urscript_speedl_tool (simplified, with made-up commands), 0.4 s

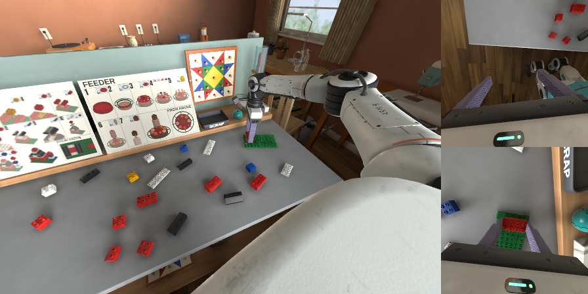R 143 480 587, 0 100 0, 0 0 100, 62. L -434 213 -124, 0 100 0, 82 0 57, 128. Base. Head -34 44. Camera 514, 0 69 72, 100 0 0

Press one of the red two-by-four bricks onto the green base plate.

right: speedl(in_tool([-0.015, -0.013, -0.020, 0.00, 0.00, 0.00]), a=5)
right: rq_move(150)
left: speedl(in_tool([0.000, 0.000, 0.000, 0.00, 0.00, 0.00]), a=5)
left: rq_move(0)
set_base([0.000, 0.000, 0.000])
set_head([0.00, 0.00])
